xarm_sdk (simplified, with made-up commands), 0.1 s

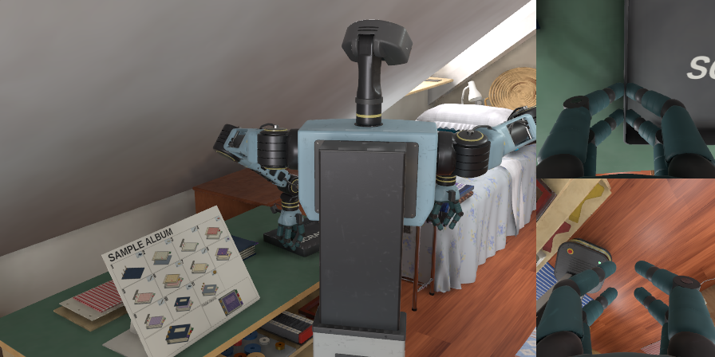R 469 -212 143, 0 0 -100, 42 -91 0, 20, tips 19 -18 131, 19 18 131, -19 18 131, -19 -18 131. L 481 285 28, 0 0 -100, 83 -55 0, 0, tips 19 5 129, 19 -6 130, -19 -7 130, -19 5 130. Base. Camera -1390 -100 850, 93 23 -29, 23 -97 -3
right.set_servo_cartesian([468.8, -211.6, 142.7, 180.0, -0.1, 24.8])
right.set_gripper_position(153)
right.move_thumb(18.6, -18.1, 130.8)
right.move_index(18.6, 18.2, 130.9)
right.move_middle(-18.6, 18.3, 130.9)
right.move_ring(-18.6, -18.3, 130.9)
left.set_servo_cartesian([481.0, 284.8, 28.5, -179.9, 0.3, 56.6])
left.set_gripper_position(0)
left.move_thumb(18.6, 5.1, 129.3)
left.move_index(18.6, -6.4, 130.0)
left.move_middle(-18.6, -6.6, 130.2)
left.move_ring(-18.6, 5.0, 129.6)
base.move(0.0, 0.0, 0.0)

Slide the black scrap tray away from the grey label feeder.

right.set_servo_cartesian([468.9, -211.7, 142.5, 180.0, -0.1, 24.8])
right.move_thumb(18.6, -18.4, 130.3)
right.move_index(18.6, 18.4, 130.5)
right.move_middle(-18.6, 18.4, 130.5)
right.move_ring(-18.6, -18.4, 130.5)
left.set_servo_cartesian([520.0, 306.0, 28.7, -179.8, -0.2, 61.1])
left.move_thumb(18.6, -29.0, 100.3)
left.move_index(18.6, 39.4, 78.1)
left.move_middle(-18.6, 39.8, 78.3)
left.move_ring(-18.6, -39.0, 79.6)
